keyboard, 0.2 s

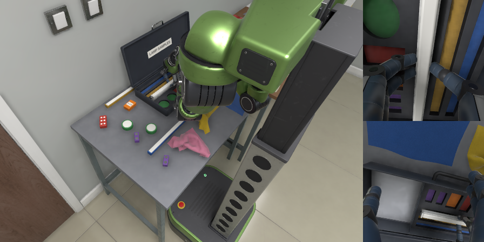R 227 810 1073, 0 100 -1, -31 0 -95, 126, tips 0 -75 146, 12 74 147, -12 74 147. L -14 908 1029, -1 100 0, -78 -1 63, 17, tips 0 17 145, 12 -17 146, -12 -17 147. Base. Camera 1761, 4 77 63, 100 -5 0

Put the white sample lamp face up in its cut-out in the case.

L> f5 x15
